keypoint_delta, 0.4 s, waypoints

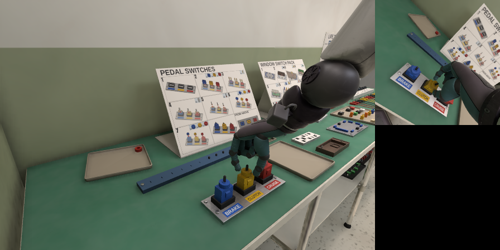R 139 262 395, 0 100 -1, -66 0 75, 13, tips 8 28 125, 23 67 125, 6 45 70, -10 42 62, -21 41 56. Base. Camera 330, 0 36 93, 100 0 0

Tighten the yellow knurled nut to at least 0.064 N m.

R500499499492501512509501493t499516499i502485498m500500500r500500500l500500500 B500501500
